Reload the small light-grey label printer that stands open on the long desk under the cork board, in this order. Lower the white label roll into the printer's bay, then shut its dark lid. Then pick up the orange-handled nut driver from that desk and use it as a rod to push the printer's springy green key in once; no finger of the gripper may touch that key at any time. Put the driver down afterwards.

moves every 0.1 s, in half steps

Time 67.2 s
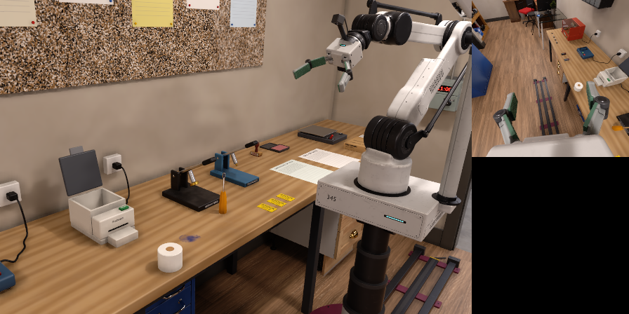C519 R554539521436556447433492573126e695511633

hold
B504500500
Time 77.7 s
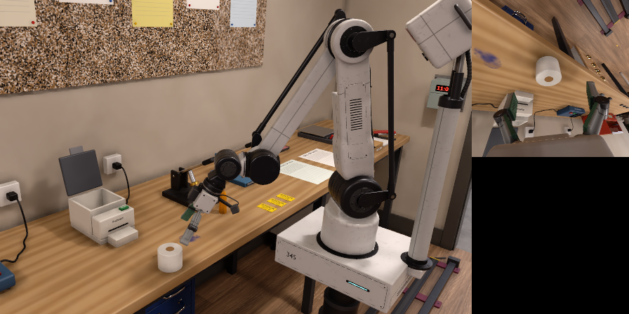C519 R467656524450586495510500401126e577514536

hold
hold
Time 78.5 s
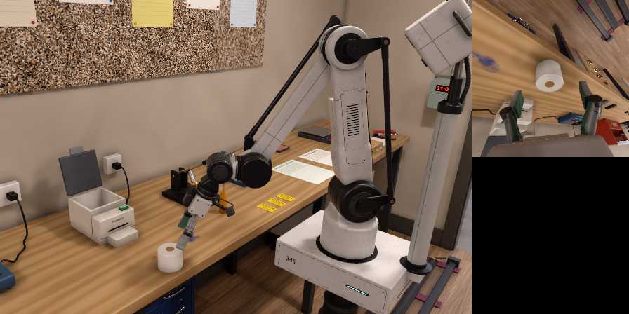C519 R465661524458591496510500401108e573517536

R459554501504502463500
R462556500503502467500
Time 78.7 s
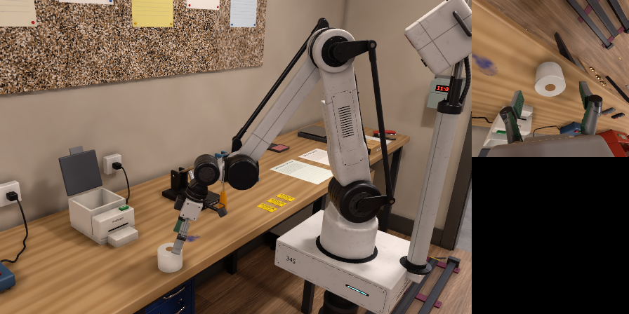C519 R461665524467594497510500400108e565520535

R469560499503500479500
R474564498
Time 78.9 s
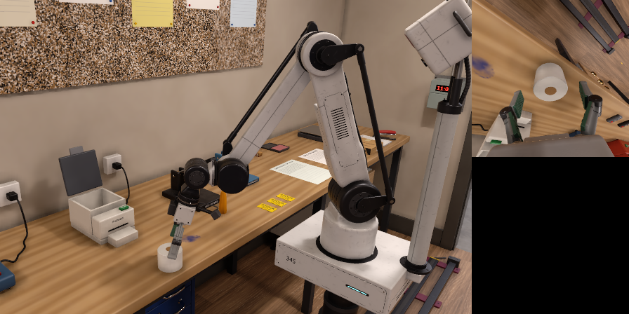C519 R459670524473596497510500400108e557522534

R480560498
R484550499
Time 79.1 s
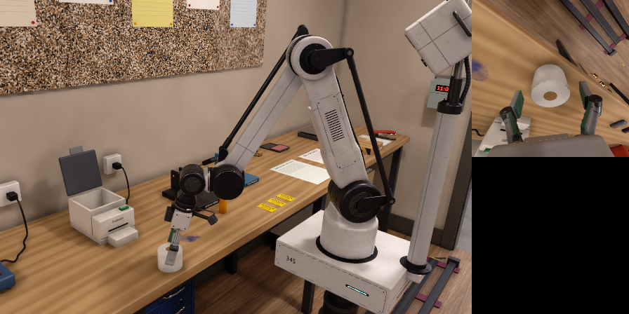C519 R457674524474597498510500400108e551525533

R492532500
hold
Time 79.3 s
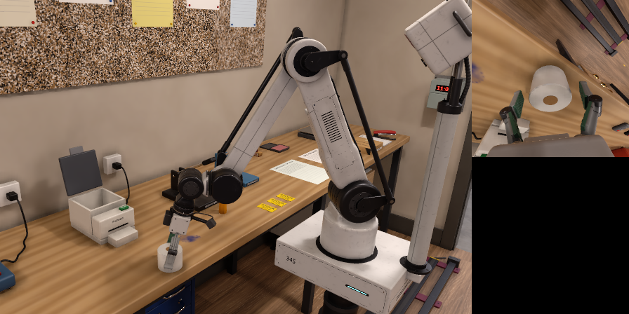C519 R457677524474597498510500400108e547526533

hold
R500502500500500500460
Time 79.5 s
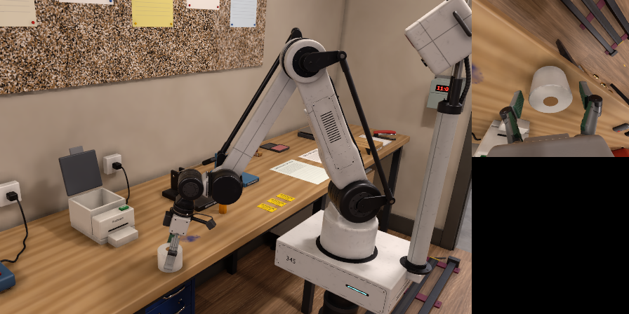C519 R456677524474597498510500400108e547527533

R500500500500500500460
R500500500500500500460
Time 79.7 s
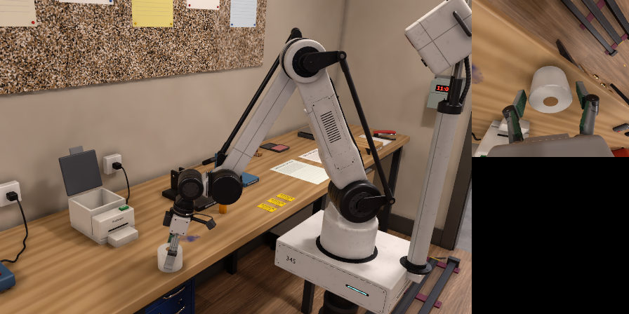C519 R456677524474597498510500400092e546527533

R500500500500500500460
R500500500500500500460
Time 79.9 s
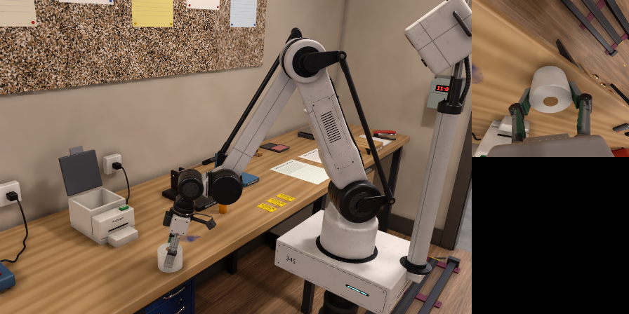C519 R456677524474597498510500400074e546527533

R500500500500500500460
R500500500500500500490
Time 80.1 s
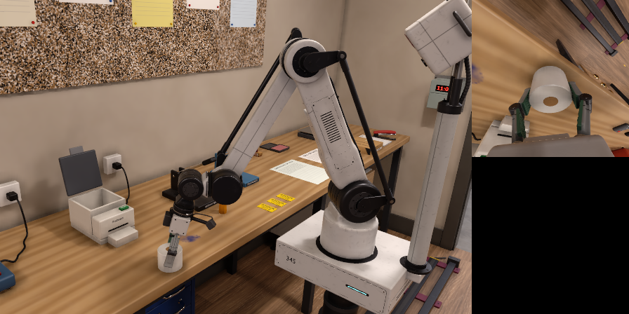C519 R456677524474597498510500400074e546527533

R500500500500500500490
R500500500500500500490
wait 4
R497478500
R492454506
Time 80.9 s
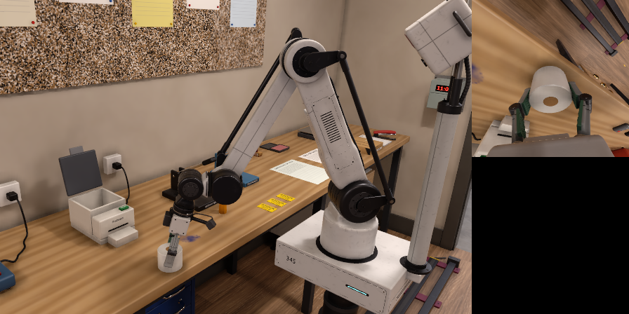C519 R456677524474597498510500400074e547527533

R470430521
R447416541
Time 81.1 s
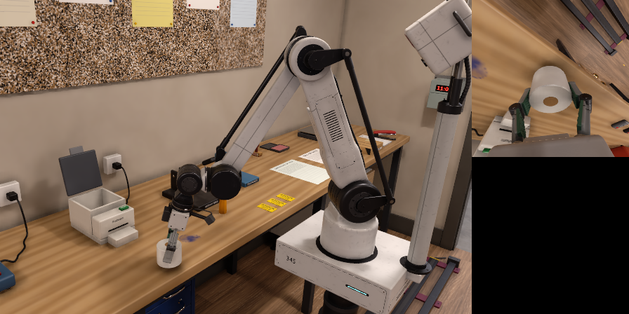C519 R456674524474597498510500400074e551525534

R423410557
R413410566500500500500
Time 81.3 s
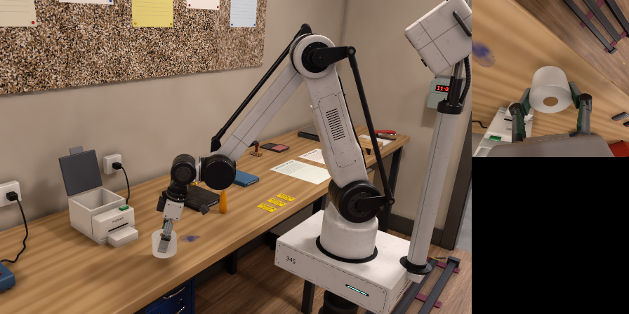C519 R450666529475597498510500400074e553524535

R407410572
R404414575
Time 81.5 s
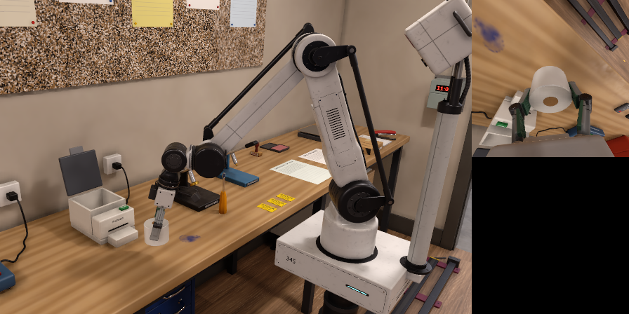C519 R443659534475597498510500400074e554523537

R400420577
R398428580
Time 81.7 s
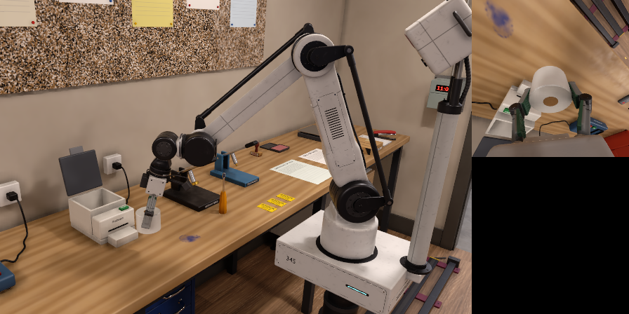C519 R436652540475597498510500400074e553524539

R392442583
R388454585
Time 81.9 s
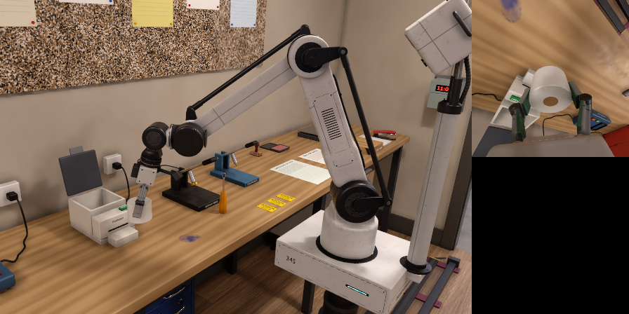C519 R427647546475597498510500401074e550525541

R384470589
R383482591
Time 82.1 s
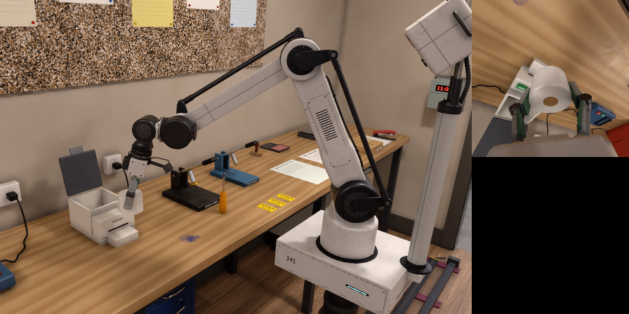C519 R419644553475597498510500400074e545528543

R383490591
R383494591
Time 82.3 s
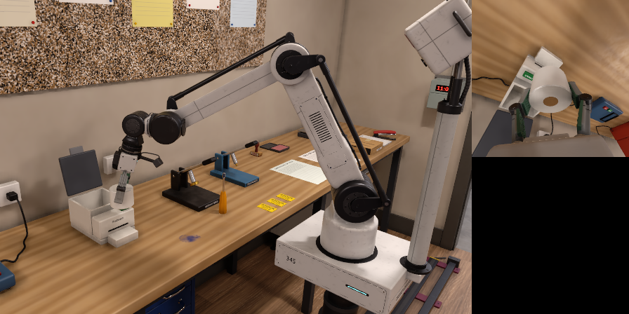C519 R410643560475597498510500400074e538531546

R383498591
R384502589
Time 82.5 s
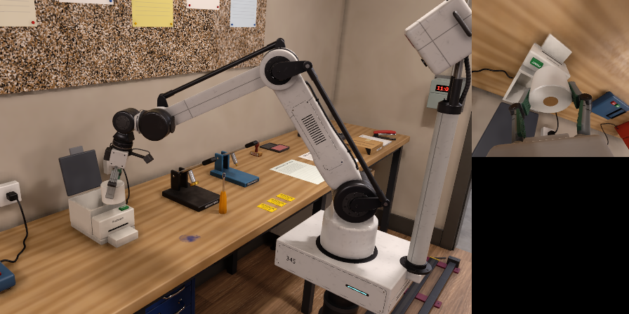C519 R401643567475597498510500400074e532536549

R393506582
R409510571
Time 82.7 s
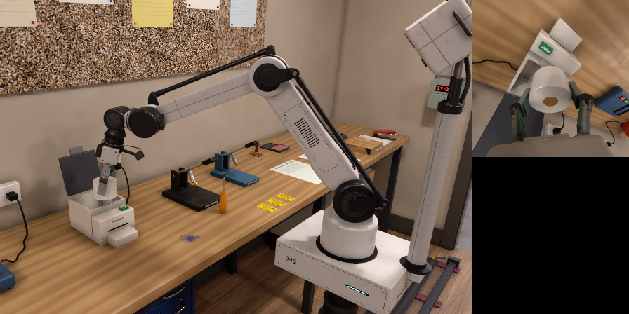C519 R392643574475597498510500400074e525542552

R430512553
R452514538
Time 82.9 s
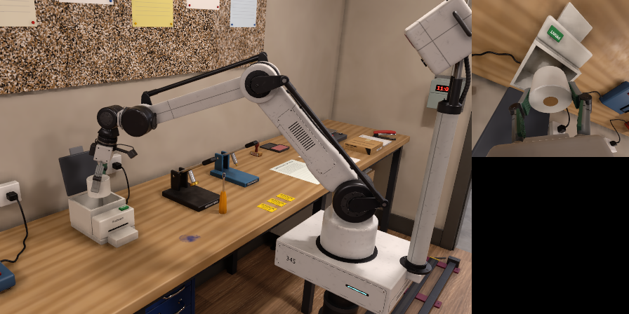C519 R387644578475597498510500400074e520547554

R471512523
hold
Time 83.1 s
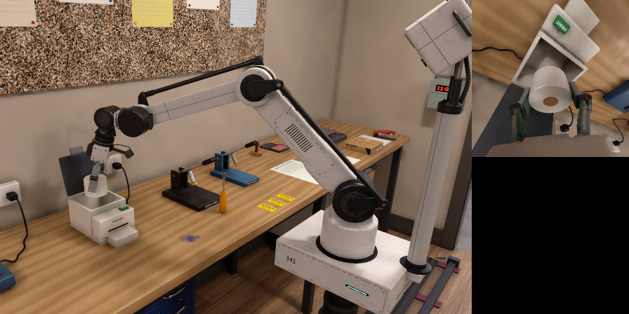C519 R383645581475597498510500400074e517549556

hold
hold
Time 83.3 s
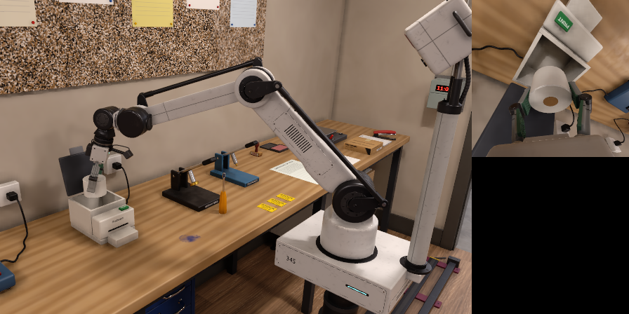C519 R382646582475597498510500400074e517550556

hold
R501520499
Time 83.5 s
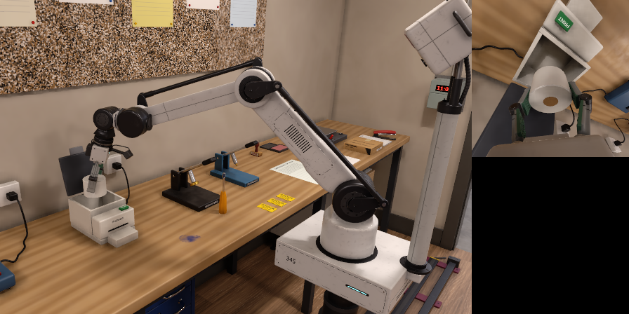C519 R382646582474597498510500400074e517550556

R501546499
R499576499
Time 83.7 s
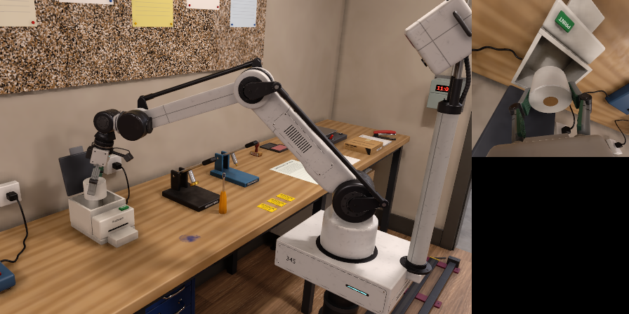C519 R382649582474597498510500400074e516551556

R499596499
R500598500
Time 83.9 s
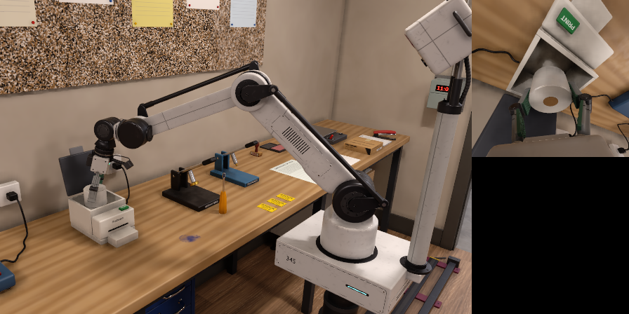C519 R382657581474597498510500400074e514553556

R501590499
R503574500
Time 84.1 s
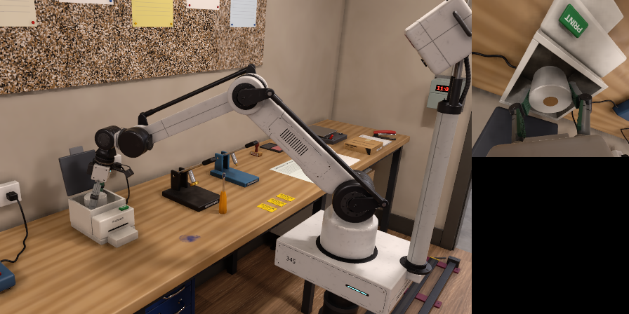C519 R382664581474597498510500400074e512555557

R500558500
R500546500
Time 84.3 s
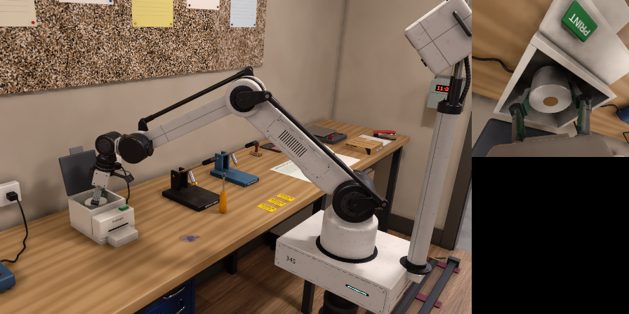C519 R382668581474597498510500400074e511557557

R500538500500500500511
hold
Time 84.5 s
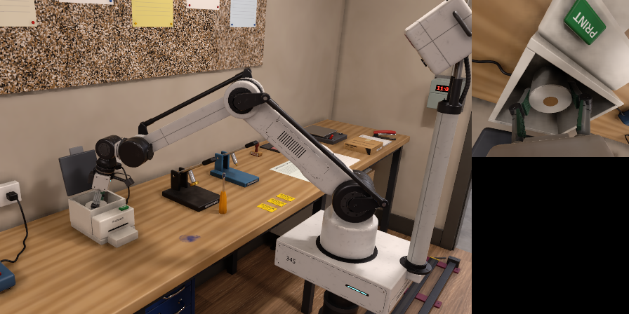C519 R382671581474597498510500400076e509559557

hold
R500506500
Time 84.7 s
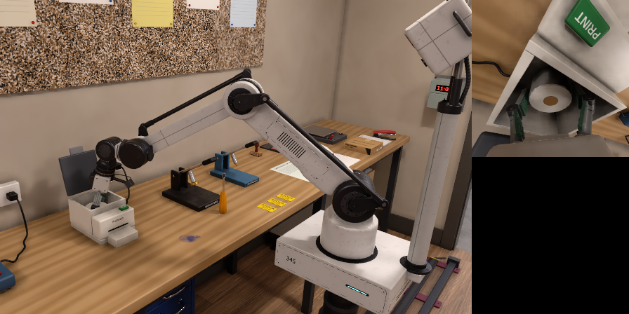C519 R382672581474597498510500400085e509559558

hold
hold
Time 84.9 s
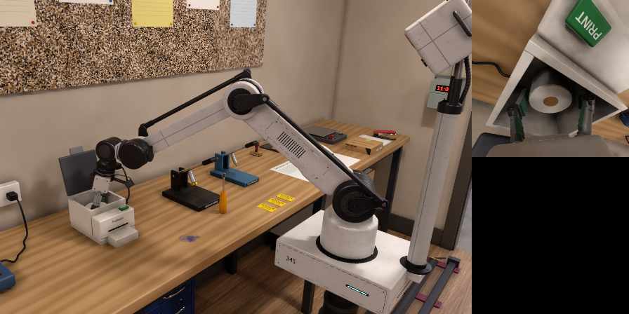C519 R382673581474597498510500400085e509560558

R500500500
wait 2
R500476500
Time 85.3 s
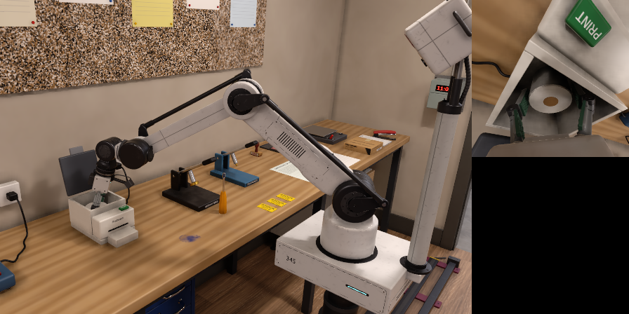C519 R382672581474597498510500400085e509560558

R500450500
R499414501
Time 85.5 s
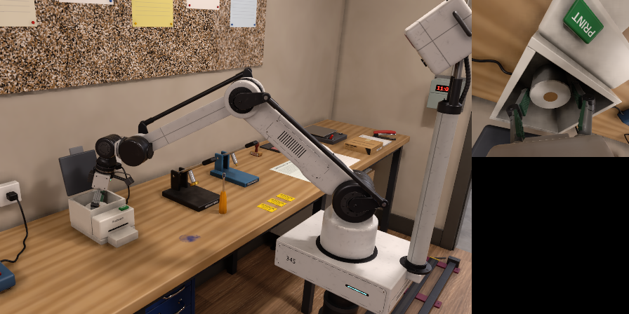C519 R382670581474597498510500400085e510558557

R496386504500502500460
R486368512500510506460
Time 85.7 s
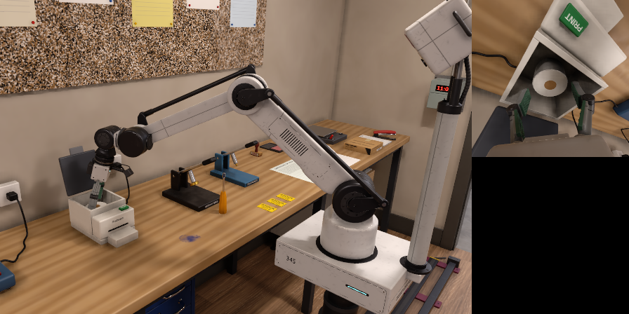C519 R382660582474597498509500400080e512556557

R477360520502518510460
R467358527502528515460
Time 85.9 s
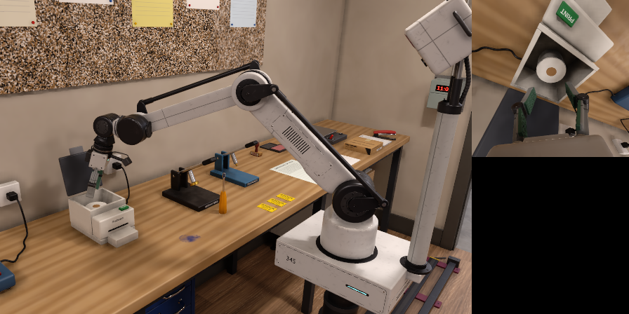C519 R380649583472596500504501400055e515552556

R461358534502532518460
R456358536501536520467
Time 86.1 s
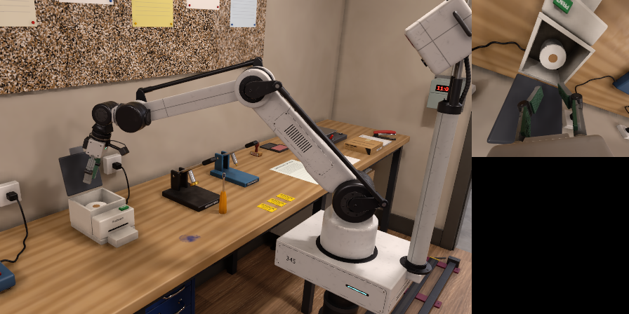C519 R377638586468595503496502400027e517550556

R454358539501536520500
R452360540502536521500
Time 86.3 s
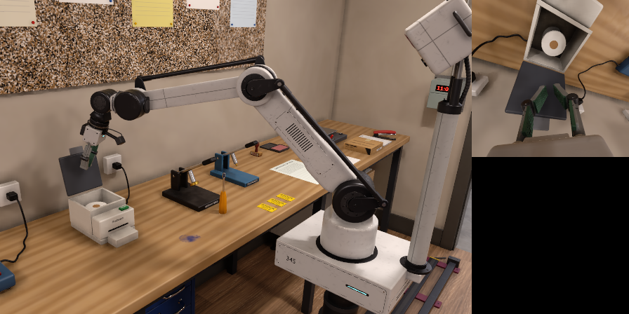C519 R374630588465593505488501401016e518548556

R450364543502536521500
R437384554502532518500
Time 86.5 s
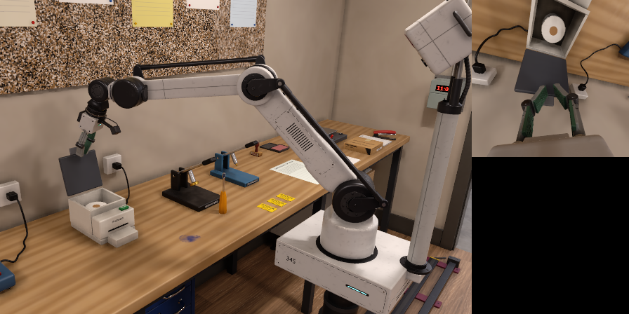C519 R370617592460591510477501403016e519548556

R424412563502528515500
R413462572
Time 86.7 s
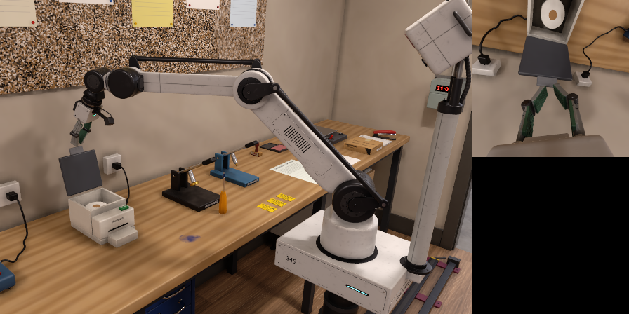C519 R364610597458590514470500405016e516551557

R414508571502512507500
R441550550
